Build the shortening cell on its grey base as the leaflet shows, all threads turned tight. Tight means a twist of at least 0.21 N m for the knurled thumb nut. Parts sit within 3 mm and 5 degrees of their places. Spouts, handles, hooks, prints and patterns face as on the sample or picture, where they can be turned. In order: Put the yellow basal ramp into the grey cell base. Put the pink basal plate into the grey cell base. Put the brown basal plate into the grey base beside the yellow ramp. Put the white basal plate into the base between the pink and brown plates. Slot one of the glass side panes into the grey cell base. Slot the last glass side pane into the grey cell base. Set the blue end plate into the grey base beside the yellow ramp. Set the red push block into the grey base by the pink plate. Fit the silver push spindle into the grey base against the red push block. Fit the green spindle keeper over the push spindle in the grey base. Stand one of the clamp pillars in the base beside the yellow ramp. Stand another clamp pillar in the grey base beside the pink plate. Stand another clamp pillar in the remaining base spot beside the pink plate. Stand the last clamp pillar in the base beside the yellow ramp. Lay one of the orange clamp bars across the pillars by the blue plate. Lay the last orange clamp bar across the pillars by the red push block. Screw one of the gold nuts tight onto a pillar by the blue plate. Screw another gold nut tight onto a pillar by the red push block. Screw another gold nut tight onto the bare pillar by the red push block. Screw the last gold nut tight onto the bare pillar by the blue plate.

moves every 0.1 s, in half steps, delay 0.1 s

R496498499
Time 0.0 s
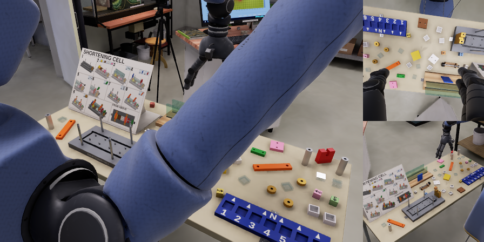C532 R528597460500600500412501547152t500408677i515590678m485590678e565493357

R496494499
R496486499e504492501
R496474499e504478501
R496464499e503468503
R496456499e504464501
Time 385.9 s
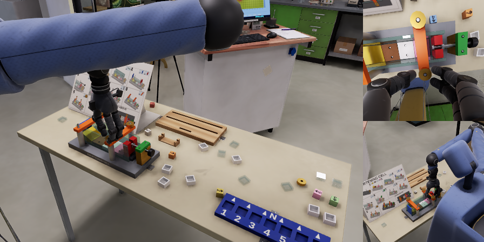C532 R434645458502600497580497440032t500472677i515527678m485526678e516529402

R497496497500404500500
R495496496500406500500e501500492
R497498497500406500500
R497500497500406500500
R497500497500410500500e503492486
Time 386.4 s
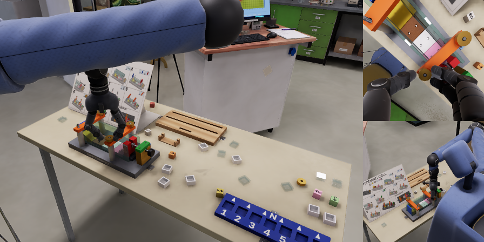C532 R434645458503600499596497527032t500472677i515527678m485526678e516528402

R497500497500416500500e499466491
R498500499500428500500
R498500499500458500500e502494488
hold
hold
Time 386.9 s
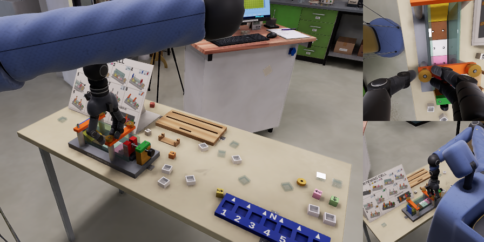C532 R435646457503600501564498577032t500472677i515527678m485526678e516524401

hold
Rt500505500i500494500m500492500e500496494
R496496499500504500500m500491500e497486497
Rt500505500i500494500m500496500e498482495
R496498499500506500500t500505500i500498500m500501500e500484494
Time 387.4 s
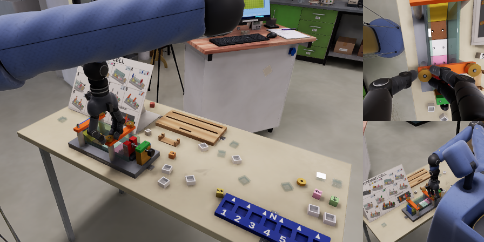C532 R435646458503600501565498576024t500476677i515523679m485522679e515522402

R496498499500510500500t500504499i500496499m500495499e499492496
R496498499500516500500t500512495i500489496m500487496e503500492
R498498499500532500500t500517493i500485494m500482494
R496498499500552500500t500517493i500484494
R496496501501574498500t500516494i500486495m500485495e502502501
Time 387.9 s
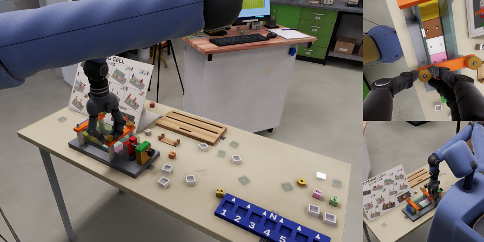C532 R435646458503600501576498565020t500478676i515521678m485521678e514519402

R496496501501588498500t500518492i500484494m500483493
R496496501500594500500t500521490i500483493m500481492e501502498
R496496501500594500500t500522490i500482493m500480492
R496496501500594500500e504504493
R498496499500596500500m500480492
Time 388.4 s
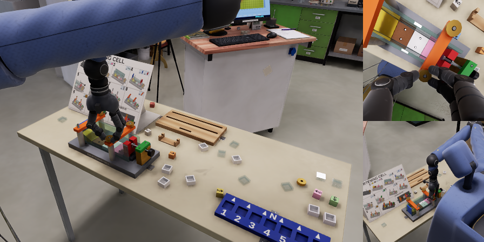C532 R434646458503600498598497482019t500479676i515520678m485521678e514519405

R498496499500596500500e505506487
R496496499500596500500
R496496499500598500500e508508482
R498496499500598500500
R498496499500598500500e506508481
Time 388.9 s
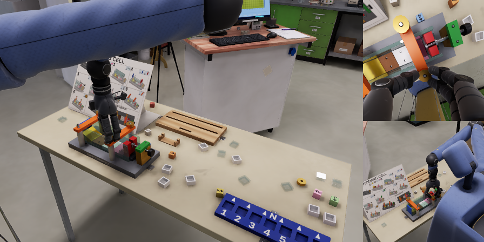C532 R435646459501600497545497411018t500479676i515520678m485520678e514520403

R498496499500598500500
R498496499500600500500e508508477
R497496497500598500500
R497496497500596500500
R497496497500594500500e508508477
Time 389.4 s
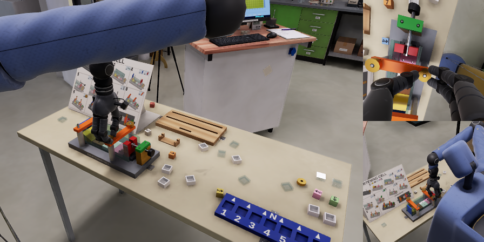C532 R436647459499600497455497411018t500479676i515520678m485519678e516522400

R497496497500594500500
R497496497500594500500e505506480
R497496497500594500500
R495496496500594500500
R495496496500592500500e506506483
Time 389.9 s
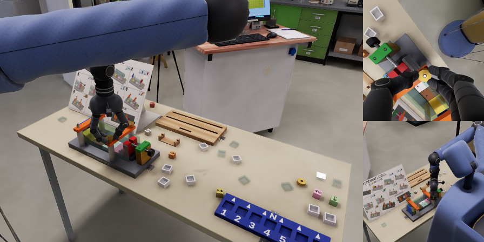C532 R436647458498600500402498480018t500479676i515520678m485519678e517524396

R494496498500590500500
R494496498500590500500
R494496498500592500500e504504489
R494496498500592500500
R494496498500584500500
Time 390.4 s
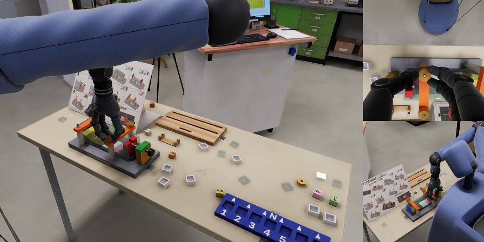C532 R436647457499600502422498562018t500479676i515519677m485519678e517525395

R494496498500576500500e502502494
R494496498500550500500
R496496499501520498500
hold
hold
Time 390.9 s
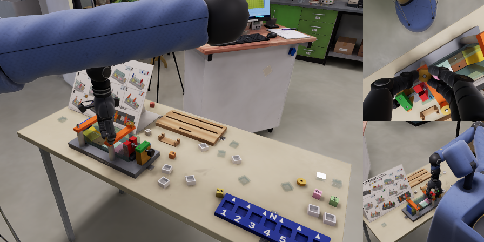C532 R435647457500600502458498591018t500479676i515519677m485520678e517525397

R496496499500522500500
R494496498500544500500
R494496498500556500500e501500496
R494496500500558500500
R494496500500554500500
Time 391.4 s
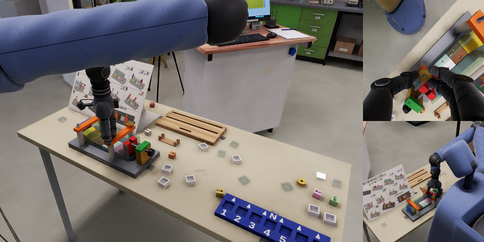C532 R435647457501600502489498599018t500479676i515519677m485520678e517525398

R496496499500546500500
R496496499500528500500
hold
hold
R498496499501514498500
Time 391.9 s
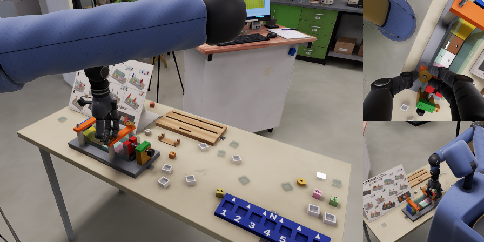C532 R435647457501600502515498599019t500479676i515519677m485522678e517525399

R498496499501524498500e502496494
R498496499500518500500t500522490i500485494m500478492
R501496498
hold
hold
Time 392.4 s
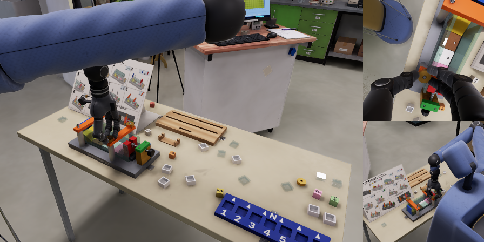C532 R434647458502600502526498596018t500479675i515517677m485522678e516525399

Rt500511496i500494498m500488496
R501496496500498500500t500499500i500499500m500499500
R501496496500496500500t500498500i500501500m500501500
R501496496500490500500t500497500i500502500m500502500
R501494498501474498500t500497500i500503500m500503500
R501494498501452498500t500497500i500502499m500503500
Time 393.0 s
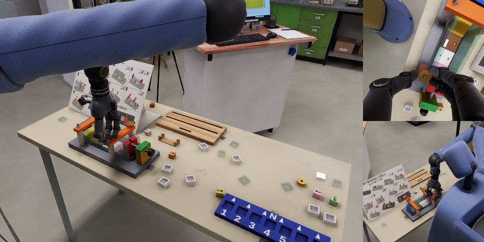C532 R435646457501600502520498598024t500476676i515521678m485525679e516525398

R501494498500432500500i500501499e501500484
R500494500500418500500t500499500
R499496502500412500500i500500499
R500498500500410500500i500503500e501502485
R500496500500410500500t500499500
